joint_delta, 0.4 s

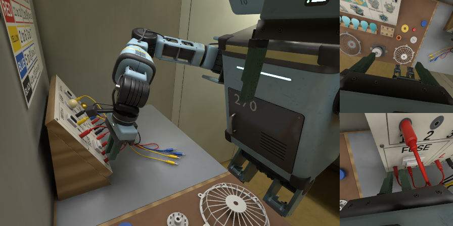R joints 120 26 -114 99 77 -74 69, 540 -145 98, 29 -16 -94, 9 -98 19, 20. L joints 148 47 -98 109 122 -101 63, 398 220 369, 0 0 -100, 0 -100 0, 110. Torso joints 463. Base. Camera 621 319 441, -47 -79 -41, -87 48 7

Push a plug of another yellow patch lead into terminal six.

R585583536633529518355503 L500499500499500500500500 B500500500
